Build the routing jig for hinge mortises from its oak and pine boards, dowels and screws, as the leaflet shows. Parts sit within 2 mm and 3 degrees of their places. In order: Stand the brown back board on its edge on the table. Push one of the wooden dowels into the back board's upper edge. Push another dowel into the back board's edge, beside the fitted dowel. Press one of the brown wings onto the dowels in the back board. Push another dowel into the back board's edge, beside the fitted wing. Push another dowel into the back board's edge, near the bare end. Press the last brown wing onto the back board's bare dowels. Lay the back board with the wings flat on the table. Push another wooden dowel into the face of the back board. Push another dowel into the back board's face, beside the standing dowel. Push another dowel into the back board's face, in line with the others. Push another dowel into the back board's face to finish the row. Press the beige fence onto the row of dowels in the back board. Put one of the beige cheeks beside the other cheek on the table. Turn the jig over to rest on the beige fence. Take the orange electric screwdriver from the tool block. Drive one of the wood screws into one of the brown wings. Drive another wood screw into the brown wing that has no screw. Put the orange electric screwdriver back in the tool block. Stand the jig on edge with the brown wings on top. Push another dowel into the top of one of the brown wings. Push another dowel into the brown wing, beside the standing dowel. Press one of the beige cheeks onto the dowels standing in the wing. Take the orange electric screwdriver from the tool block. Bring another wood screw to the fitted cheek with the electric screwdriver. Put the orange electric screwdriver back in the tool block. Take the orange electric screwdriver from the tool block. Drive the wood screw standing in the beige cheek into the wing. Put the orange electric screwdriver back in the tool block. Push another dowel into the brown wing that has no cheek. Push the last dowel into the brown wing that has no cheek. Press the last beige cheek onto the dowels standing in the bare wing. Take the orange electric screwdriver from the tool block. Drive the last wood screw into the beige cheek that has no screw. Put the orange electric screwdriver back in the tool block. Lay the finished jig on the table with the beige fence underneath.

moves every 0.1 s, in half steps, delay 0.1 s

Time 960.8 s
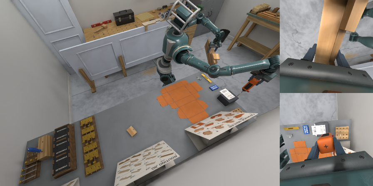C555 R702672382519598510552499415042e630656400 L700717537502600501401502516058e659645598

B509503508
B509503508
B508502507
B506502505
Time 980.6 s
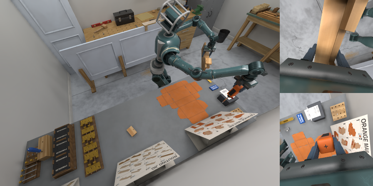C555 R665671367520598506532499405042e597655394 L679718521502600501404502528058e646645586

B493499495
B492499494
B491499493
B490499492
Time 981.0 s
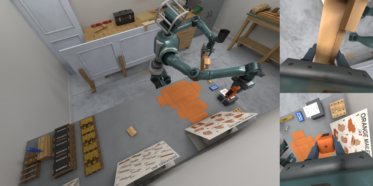C555 R660671366520598506530499405042e592655394 L676718519502600501404502529058e644645584

B490499492
B490498492
B490498493
B490499493
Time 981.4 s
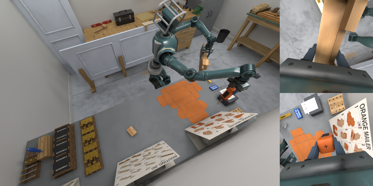C555 R651671363520598505528499404042e585655393 L671718515502600501405502531058e641645582

B490499493
B491499493
B492499494
B494499495
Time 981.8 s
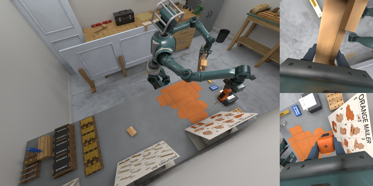C555 R644671361520598505526499403042e578655392 L667718513502600501406502533058e638645580

B495499496
B497499497
hold
B499500500
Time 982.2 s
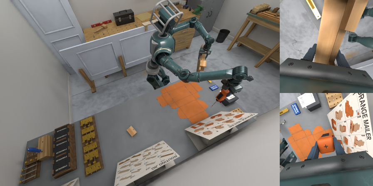C555 R640671359520598504525499403042e575655391 L665718511502600501406502534058e636645579

B498500499
B497500498
B495499496
B493499495
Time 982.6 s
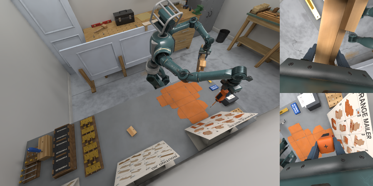C555 R639671359520598504524499403042e573655391 L664718511502600501406502535058e636645579

B492499494
B491499493
B491499493
B490498493
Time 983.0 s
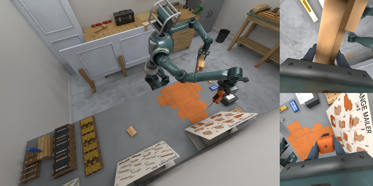C555 R633671358520598504523499403042e568655391 L660718509502600501407502536058e634645577

B490498492
B490498492
B490499492
B490499493
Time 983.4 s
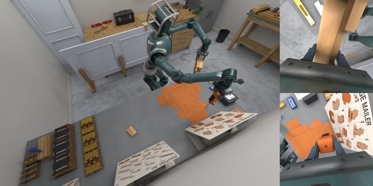C555 R625671355520598504521499402042e561655390 L656718506502600501408502538058e631645575

B491499493
B492499494
B493499495
B494499496
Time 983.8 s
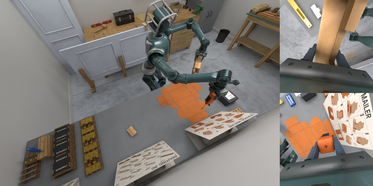C555 R618671354520598503519499402042e554655390 L652718504502600501409502540058e628645573

B496499497
B498500498
hold
B499500499
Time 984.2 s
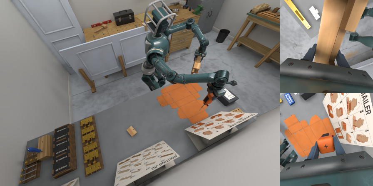C555 R615671353520598503518499402042e551655390 L650718503502600501409502541058e626645573

B497499498
B495499496
B494499495
B493499495
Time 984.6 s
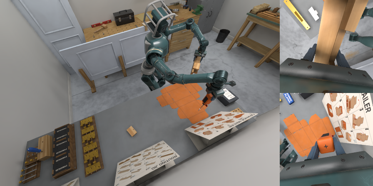C555 R613671353520598503517499401042e549655390 L649718503502600501409502542058e626645572

B492499494
B491499493
B490499492
B490498492
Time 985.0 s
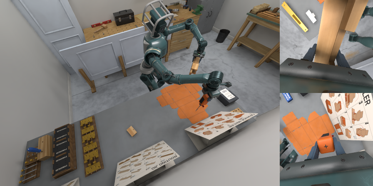C555 R605671352520598502515499401042e544655390 L645718500502600501410502543058e623645571

B490498492
B490498493
B490499493
B490499493
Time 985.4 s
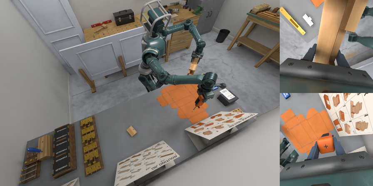C555 R597671350520598502513499401042e536655390 L640718498502600501411502545058e620645569

B491499493
B493499494
B495499495
B496499497
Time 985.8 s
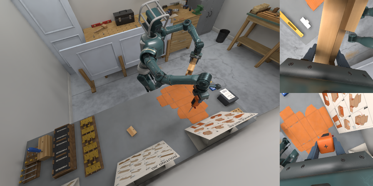C555 R590671349520598502511499401042e530655390 L636718496502600501412502547058e617645567

B497500498
hold
B499500499
B498499499
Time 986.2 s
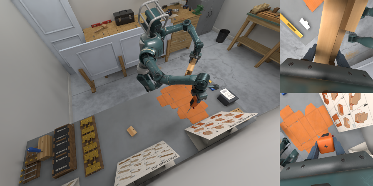C555 R588671349520598501510499401042e528655390 L635718496502600500412502548058e616645567

R498498501 B496499497
B494499496
B493499495
B492499494
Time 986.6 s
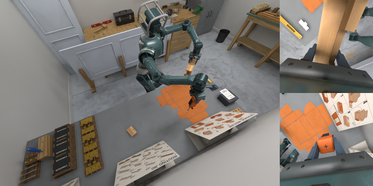C555 R585671349520598501510499400042e525655390 L633718495502600500413502548058e615645566

B492499493
B491499493
B490499493
B489498492
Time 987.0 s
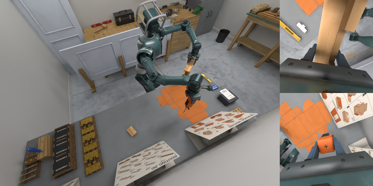C555 R579671348520598501508499400042e519655391 L629718493502600500413502550058e613645565

B489498492
B490498492
B491499493
B491499493
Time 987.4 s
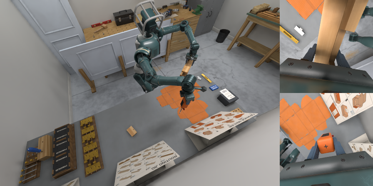C555 R569671347520598500505499400042e512655391 L623718491502600500415502552058e609645563

B492499494
B494499495
B495499496
B496500497
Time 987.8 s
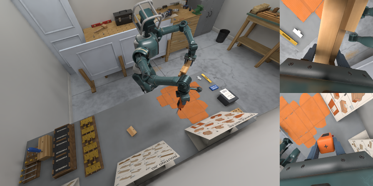C555 R563671347521598500504499400042e506655392 L620718490502600500416502554058e606645562

hold
hold
B499499499
B497499498
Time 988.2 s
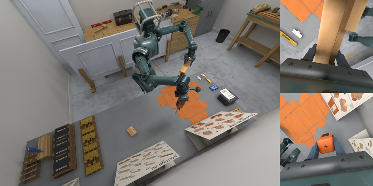C555 R562671347520598500503499400042e504655392 L619718490502600500416502554058e606645562

B495499496
B494499495
B493499494
B491499494
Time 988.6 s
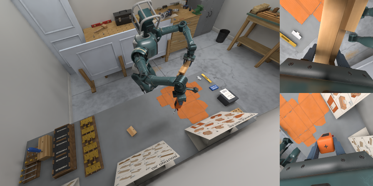C555 R558671346520598500502499400042e501655392 L616718489502600500416502555058e604645561

B490499493
B490499493
B490499492
B490498492
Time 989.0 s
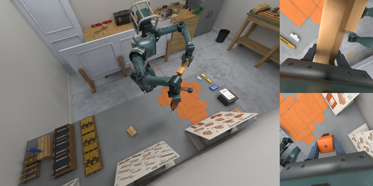C555 R550671346520598499500499400042e495655394 L612718488502600500418502557058e601645560

B490498492
B490498493
B491499493
B492499494
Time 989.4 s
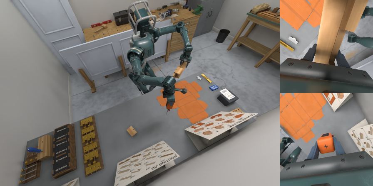C555 R542671346520598499498499400042e488655395 L607718486502600500419502558058e598645559

B493499494
B494499495
B496500497
B497500498
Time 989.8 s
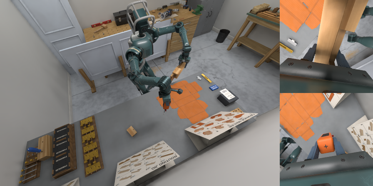C555 R536671346520598499496499400042e482655396 L603718485502600500420502560058e595645558

hold
hold
B498499499
B496499497
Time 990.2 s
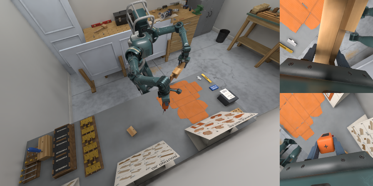C555 R535671346520598498496499400042e481655396 L603718485502600500420502560058e595645558

B494499496
B493499495
B492499494
B491499493
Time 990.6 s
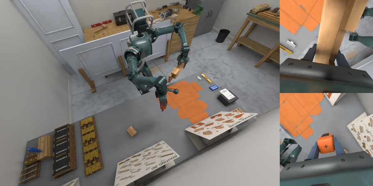C555 R530671346520598498495499400042e478655397 L600718484502600500421502561058e593645557

B490499492
B490498492
B490498492
B490499492
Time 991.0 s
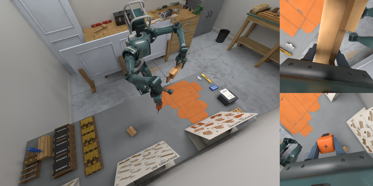C555 R522671347520598498492499400042e471655398 L594718483502600500422502563058e590645556

B490499492
B490499493
B491499494
B493499494
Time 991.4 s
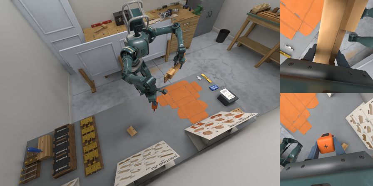C555 R514671347520598497490499400042e464655400 L589718482502600500424502564058e586645555

B494499495
B495499497
B497499498
hold
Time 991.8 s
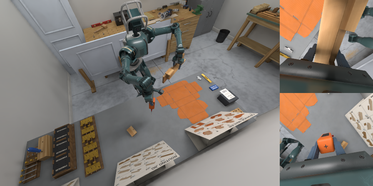C555 R510671348520598497489499401042e459655401 L586718481502600500424502565058e584645554

B498500498
B494499496
B489499492
B487498490
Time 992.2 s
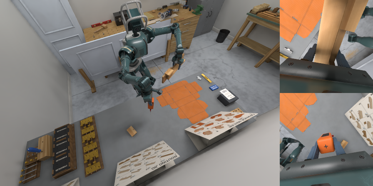C555 R507671348520598497488499401042e457655401 L585718481502600500425502566058e583645554

B486498489
B488498491
B492499494
hold
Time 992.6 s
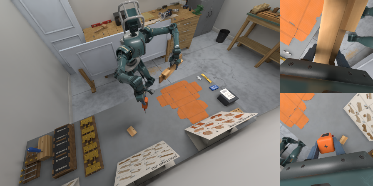C555 R496671349520598496485499401042e448655404 L578718480503600500427502568058e578645553

hold
B501498499
B500497498
B500496497
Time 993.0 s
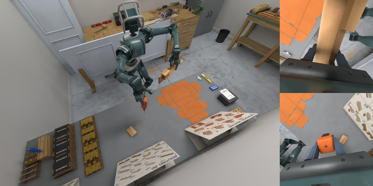C555 R495671349520598496485499401042e447655404 L578718479502600500427502568058e578645553

B500495496
B501494495
B501493494
B501492493
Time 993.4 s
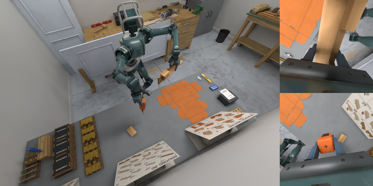C555 R492671347520598496484499401042e444655403 L576718476502600500428502569058e577645550

B500491493
B500491493
B501490493
B501490492
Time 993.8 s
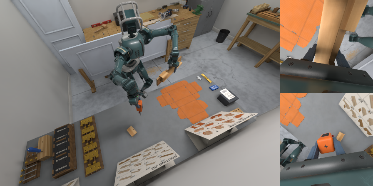C555 R486671343520598496481499402042e440655400 L572718470502600500429502571058e575645544

B501490491
B501489491
B501489491
B501489492
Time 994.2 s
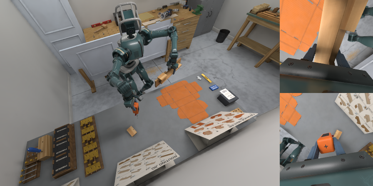C555 R479671338520598495479499402042e435655397 L569718463502600500431502573058e573645537

B501489492
B501489492
B501490491
B501491492
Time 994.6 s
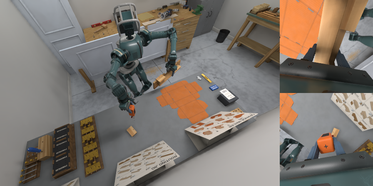C555 R472671334520598495477499403042e429655393 L565718457502600500433502574058e571645531

B501491493
B500492494
B500492494
B501493494
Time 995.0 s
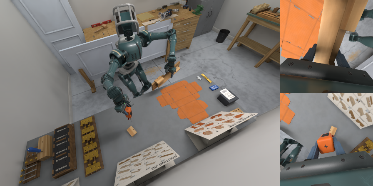C555 R466671331520598494475499403042e424655391 L561718451502600500435502576058e569645525

B501494495
B500496496
B500497497
B500497498
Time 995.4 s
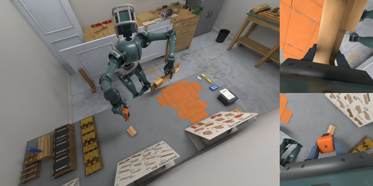C555 R462671329519598494473499404042e421655389 L559718448502600500436502577058e568645521

hold
hold
B501499499
B501497498
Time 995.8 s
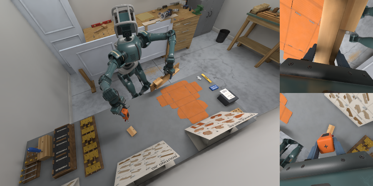C555 R461671328519598494473499404042e420655389 L558718447502600500436502577058e567645520

B500495496
B500494495
B501493494
B501492494
